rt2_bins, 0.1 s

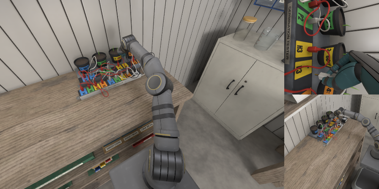R 718 -168 98, 27 -47 -84, 86 51 0, 1, tips 15 30 104, 13 49 105, 5 38 52. Base. Head -30 49. Camera 8 119 570, 57 -34 -75, -51 -86 0

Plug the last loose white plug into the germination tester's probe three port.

0 128 130 128 128 127 127 255 128 126 129 127 130 129 128 128 128 128 128 128 128 128
